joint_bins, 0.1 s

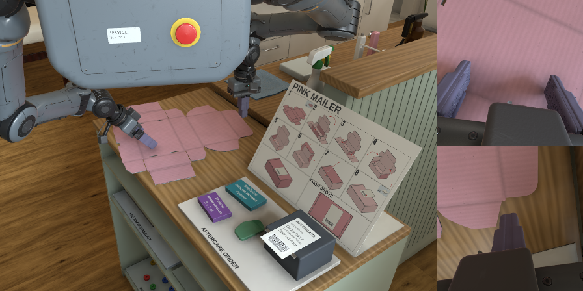R joints 50 44 -74 85 -73 -26 108, 451 -276 100, 0 0 -100, 27 -96 0, 0. L joints 13 16 -32 72 -44 -28 8, 468 46 21, 26 -55 -79, -91 -42 0, 93. Torso joints 637. Base. Camera -750 -5 801, 82 -13 -56, -15 -99 1

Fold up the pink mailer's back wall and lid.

128 128 128 128 128 128 128 1 129 128 128 127 128 129 128 255 128 128 128 128
